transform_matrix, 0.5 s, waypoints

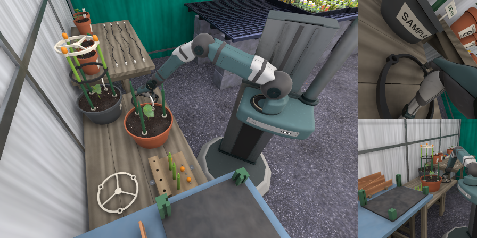R 30 -703 8, -16 -6 -99, 16 -99 4, 88, tips 15 -27 116, 19 118 118, 5 33 83. Base. Camera 756 -117 813, -61 -28 -74, -42 91 1
matrix: 0.975 0.157 -0.159 0.030 0.149 -0.987 -0.061 -0.703 -0.166 0.035 -0.985 0.008; gripper: 0.088; thumb: 0.015 -0.027 0.116; index: 0.019 0.118 0.118; middle: 0.005 0.033 0.083
base: 0.000 0.000 0.000

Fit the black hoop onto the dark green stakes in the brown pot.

matrix: 0.991 -0.123 0.043 0.029 -0.122 -0.992 -0.035 -0.701 0.047 0.030 -0.998 0.008; gripper: 0.093; thumb: 0.018 -0.028 0.116; index: 0.024 0.125 0.115
